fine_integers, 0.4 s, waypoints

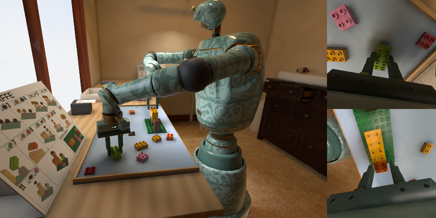R 408 -82 98, 0 0 -100, 100 6 0, 39. L 592 258 31, 0 0 -100, 96 27 0, 30. Base. Camera 526 848 377, -18 -94 -30, -98 18 3
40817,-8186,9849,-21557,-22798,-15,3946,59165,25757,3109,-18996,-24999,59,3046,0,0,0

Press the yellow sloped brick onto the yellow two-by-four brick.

43453,-8213,13143,-18503,-25330,-26,4464,56570,23095,6264,-22013,-22076,-21,7,-1,0,1
